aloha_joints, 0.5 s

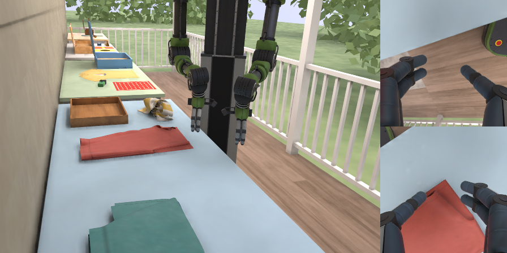R joints -22 -7 97 9 -110 24, 391 -95 89, 31 0 -95, 95 0 31, 53, tips 0 -36 145, 12 34 147, -12 34 146. L joints -17 8 78 8 -113 18, 470 97 80, 21 0 -98, -98 0 -21, 52, tips 0 35 145, 12 -34 146, -12 -34 146. Torso joints 797. Base. Camera 1789 16 598, -94 -9 -34, -11 99 4
[-0.290, 0.140, 1.365, 0.146, -1.967, 0.311, 0.41, 0.000, 0.035, 0.145, 0.012, -0.034, 0.146, -0.012, -0.034, 0.146, -0.390, -0.125, 1.690, 0.152, -1.916, 0.421, 0.42, 0.000, -0.036, 0.145, 0.012, 0.034, 0.147, -0.012, 0.034, 0.146, 0.797, 0.000, 0.000, 0.000]

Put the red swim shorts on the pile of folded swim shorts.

[-0.291, 0.141, 1.364, 0.147, -1.967, 0.312, 0.42, 0.000, 0.035, 0.145, 0.012, -0.034, 0.146, -0.012, -0.034, 0.146, -0.390, -0.125, 1.690, 0.152, -1.916, 0.421, 0.42, 0.000, -0.036, 0.145, 0.012, 0.034, 0.147, -0.012, 0.034, 0.147, 0.797, 0.028, 0.034, -0.213]
